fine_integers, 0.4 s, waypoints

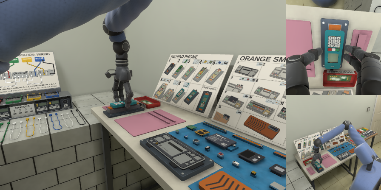R 690 38 52, 0 3 -100, 17 98 3, 65, tips 0 -45 176, 15 43 178, -15 43 178. Base. Camera 209 -685 303, 62 74 -25, 76 -65 -3
69042,3833,5204,-2726,-31291,-496,6470,0,-4466,17621,1517,4253,17768,-1517,4256,17806,0,0,0

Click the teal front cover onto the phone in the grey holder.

69025,3876,5790,-2723,-31290,-503,6603,0,-4509,17623,1517,4401,17769,-1517,4389,17807,-4,-3,1
